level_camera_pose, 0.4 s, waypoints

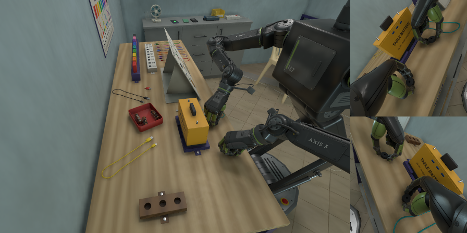R 183 551 579, 2 100 -1, -71 1 -70, 25, tips 15 26 124, 24 65 125, 7 66 125, -10 40 66, -21 40 59. L 217 551 409, -1 100 1, 91 1 -41, 23, tips 15 -28 124, 24 -65 126, 6 -67 125, -10 -40 66, -22 -39 60. Base. Camera 566, 0 67 74, 100 0 0
R546638395502600499429501430025t500500500i500500500m500500500r500500500l500500500 L554638352499600501591501459023t500500500i500500500m500500500r500500500l500500500 B500500500

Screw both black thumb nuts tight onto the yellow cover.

R546638395502600499429501430004t503531488i498484494m499485494r500500498l500500498 L554638352499600501591501459002t503471489i498514495m500514494r500500498l501500498
